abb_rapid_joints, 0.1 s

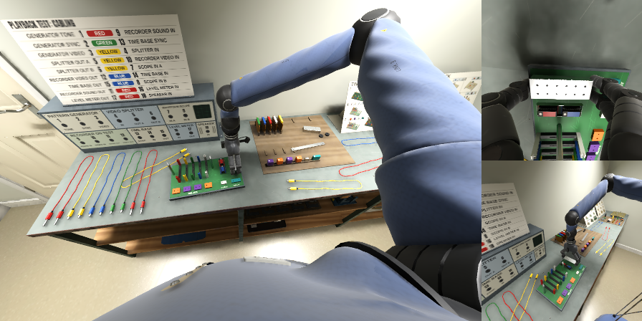R joints 99 22 -116 112 -66 2 -7, 640 -36 42, -5 -1 -100, -100 -7 5, 100, tips 0 -63 176, 15 59 177, -15 60 177. Torso joints 702. Base. Head -7 52. Camera 127 -13 711, 61 -7 -79, -12 -99 0
MoveAbsJ [99.1,22.3,-116.3,111.9,-66.4,2.1,-6.6], vmax, fine, tool0;
g_MoveTo 99.6;
Set_thumb [0.0,-62.7,175.6];
Set_index [15.2,59.3,176.9];
Set_middle [-15.2,59.5,176.9];
Set_torso [702.1];
Set_base [0.0,0.0,0.0];
Set_head [-7.0,51.8];

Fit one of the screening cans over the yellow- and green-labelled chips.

MoveAbsJ [99.2,22.5,-116.2,112.3,-66.7,2.0,-6.2], vmax, fine, tool0;
g_MoveTo 84.6;
Set_thumb [0.0,-45.7,176.6];
Set_index [15.2,43.2,177.9];
Set_middle [-15.2,42.8,178.0];
Set_torso [700.6];
Set_base [0.1,0.0,0.0];
